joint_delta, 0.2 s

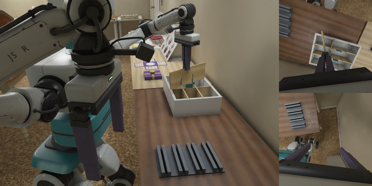R joints -5 113 42 109 126 -112 37, 307 -371 306, 0 0 -100, 0 -100 0, 128. L joints 112 60 -86 99 103 -109 -98, 441 331 226, 5 1 -100, -65 76 -2, 5. Torso joints 285. Base. Camera 460 -678 592, -23 86 -45, 97 23 -5

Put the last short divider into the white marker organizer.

R500501500500500500500500 L503577503483462480289495 B500500500
